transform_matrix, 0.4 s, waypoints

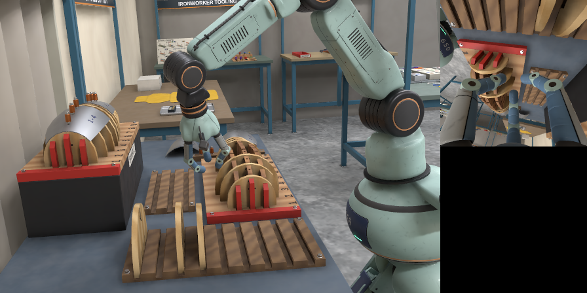R 443 39 167, -17 -32 -93, 88 -47 -1, 29, tips 0 -23 146, 19 12 147, -19 12 147. Base. Camera 489 1104 517, -7 -96 -28, -100 9 -5
matrix: 0.432 0.885 -0.174 0.443 0.825 -0.466 -0.320 0.039 -0.364 -0.005 -0.931 0.167; gripper: 0.029; thumb: 0.000 -0.023 0.146; index: 0.019 0.012 0.147; middle: -0.019 0.012 0.147
base: 0.000 0.000 0.000

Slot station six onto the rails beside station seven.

matrix: 0.034 0.999 -0.013 0.481 0.935 -0.037 -0.352 0.184 -0.352 0.000 -0.936 0.153; gripper: 0.030; index: 0.020 0.012 0.147; middle: -0.020 0.012 0.147
